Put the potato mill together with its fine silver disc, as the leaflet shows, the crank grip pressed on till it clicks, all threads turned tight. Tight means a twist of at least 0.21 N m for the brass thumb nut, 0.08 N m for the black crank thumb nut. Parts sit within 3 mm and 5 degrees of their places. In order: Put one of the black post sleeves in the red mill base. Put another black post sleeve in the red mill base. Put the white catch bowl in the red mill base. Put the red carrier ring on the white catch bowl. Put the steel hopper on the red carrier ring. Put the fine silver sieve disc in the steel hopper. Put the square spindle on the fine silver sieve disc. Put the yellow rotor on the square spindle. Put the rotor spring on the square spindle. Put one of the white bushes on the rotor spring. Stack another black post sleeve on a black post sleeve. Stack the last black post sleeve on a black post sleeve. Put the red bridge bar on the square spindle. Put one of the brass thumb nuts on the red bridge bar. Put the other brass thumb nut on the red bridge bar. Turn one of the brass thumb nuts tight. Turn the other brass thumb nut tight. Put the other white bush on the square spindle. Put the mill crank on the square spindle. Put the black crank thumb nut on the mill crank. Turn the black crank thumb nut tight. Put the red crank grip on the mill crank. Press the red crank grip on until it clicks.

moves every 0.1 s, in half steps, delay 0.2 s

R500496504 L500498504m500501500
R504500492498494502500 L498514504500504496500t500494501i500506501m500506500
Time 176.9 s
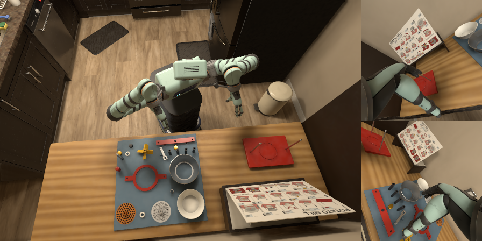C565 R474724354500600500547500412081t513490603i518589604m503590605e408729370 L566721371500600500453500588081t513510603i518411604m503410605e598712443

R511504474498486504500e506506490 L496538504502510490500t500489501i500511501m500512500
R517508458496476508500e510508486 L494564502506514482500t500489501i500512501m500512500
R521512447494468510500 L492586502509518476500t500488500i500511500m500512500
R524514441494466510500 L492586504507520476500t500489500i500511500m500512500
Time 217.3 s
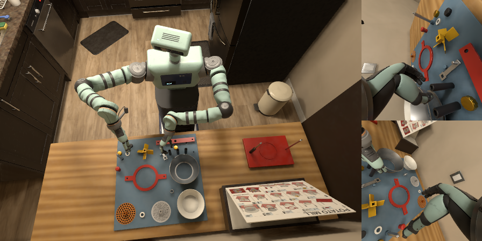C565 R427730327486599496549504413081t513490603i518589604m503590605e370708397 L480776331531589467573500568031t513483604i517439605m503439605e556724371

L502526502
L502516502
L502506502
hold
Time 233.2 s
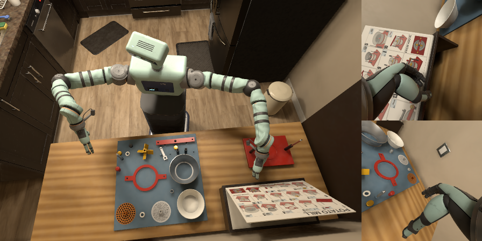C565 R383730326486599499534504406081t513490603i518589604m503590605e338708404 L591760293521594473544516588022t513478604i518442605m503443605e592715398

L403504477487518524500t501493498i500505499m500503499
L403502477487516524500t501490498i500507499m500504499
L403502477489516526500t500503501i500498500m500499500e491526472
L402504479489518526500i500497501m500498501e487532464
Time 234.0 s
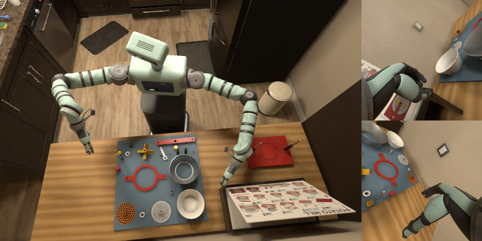C565 R383730326486599499534504406081t513490603i518589604m503590605e338708404 L549762282481588457553546571020t513476604i518444605m503444605e588727386

L410516480489516522500
L440540486494510516500
L470562493496504508500
L484560494e476552489
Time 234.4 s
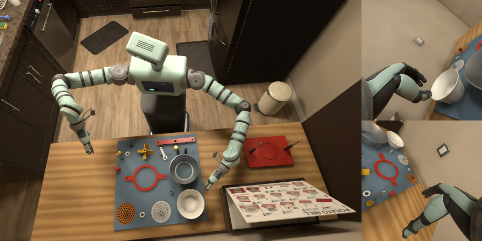C565 R383730326486599499534504406081t513490603i518589604m503590605e338708404 L528766277462580454552560561020t513477604i518444605m503444605e582742378

L490544494
L494522498
hold
hold
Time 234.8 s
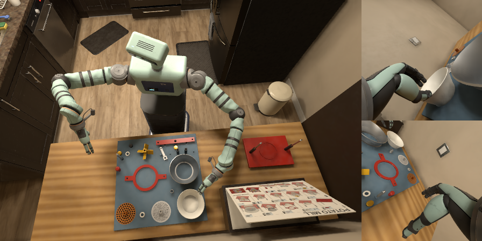C565 R383730326486599499534504406081t513490603i518589604m503590605e338708405 L525778275460579454551561560020t513477604i518444605m503444605e579750377

hold
hold
L496510496
L492526490
L490536486498502500500
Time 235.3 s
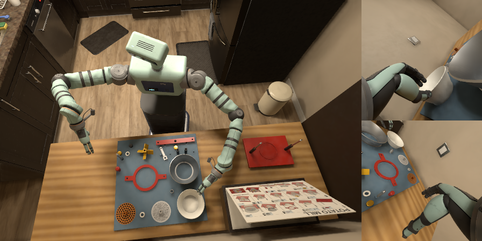C565 R383730326486599499534504406081t513490603i518589604m503590605e338708404 L525778275460579453551561560020t513477604i518444605m503444605e578751376

L488538486
L488536488
L488532490
L490526494
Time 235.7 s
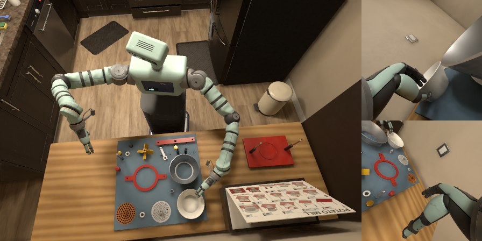C565 R383730326486599499534504406081t513490603i518589604m503590605e338708404 L523787271459579453552562559020t513477604i518444605m503444605e572759374

L494516496
L496506500
L498500502
hold
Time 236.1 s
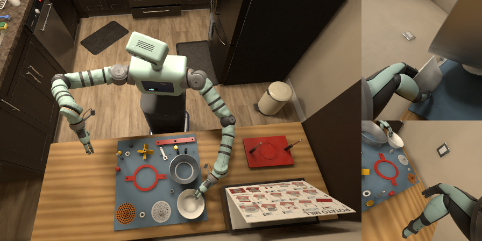C565 R383730326486599499534504406081t513490603i518589604m503590605e338708405 L521793269459579453552562559020t513477604i518444605m503444605e568762373

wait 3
L502496502
hold
hold
L500496502
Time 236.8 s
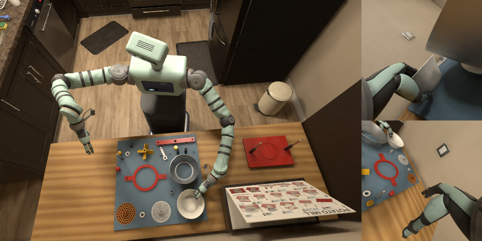C565 R383730326486599499534504406081t513490603i518589604m503590605e338708404 L521793269460579453552562559020t513477604i518444605m503444605e568762373

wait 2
Lt500495500i500506500m500505500
hold
Li500506500m500505500
Lt500496500i500506500m500505500
Lt500496500i500506500m500505500
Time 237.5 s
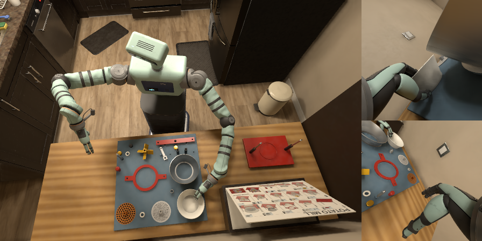C565 R383730326486599499534504406081t513490603i518589604m503590605e338708404 L521793269460579453552562559011t513473604i518449606m503449605e568762372

Li500506500m500505500
Lt500496500i500506499m500505500
Lt500496500m500505500
Lt500499500i500502499m500502500
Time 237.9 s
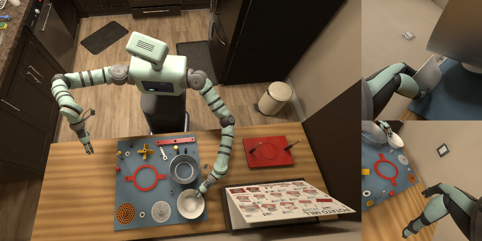C565 R383730326486599499534504406081t513490603i518589604m503590605e338708404 L521793269460579453552562559003t513469604i518454606m503454605e568762372

L500496502t500495498i499505498m501501499
Lt501489496i499508497m501503498
L500494502t501485494i499511496m501504497
L500490502i499510496
L500486504498500502500i499511496m500505498
L500468504496500504500
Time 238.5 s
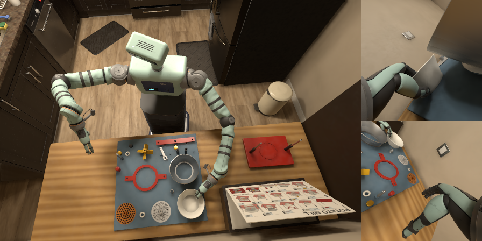C565 R383730326486599499534504406081t513490603i518589604m503590605e338708404 L521792269460579453552562559000t513468604i518457606m504456605e568762372

L502444504494500506500t502486495i498510496e514478500
L502418504494500506500
L500400502
L498392502
